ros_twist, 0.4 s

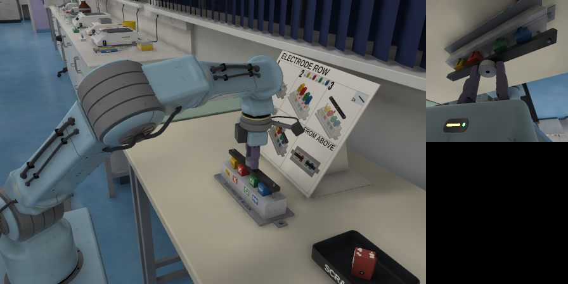R 536 -118 96, 0 0 -100, -24 -97 0, 29. Base. Camera 153 -727 484, 38 82 -43, 91 -42 -1

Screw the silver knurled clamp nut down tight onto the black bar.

twist: {linear: {x: 0.000, y: 0.000, z: 0.000}, angular: {x: 0.00, y: 0.00, z: -0.17}}
gripper: {position: 0.000}
cmd_vel: {linear: {x: 0.000, y: 0.000}, angular: {z: 0.000}}
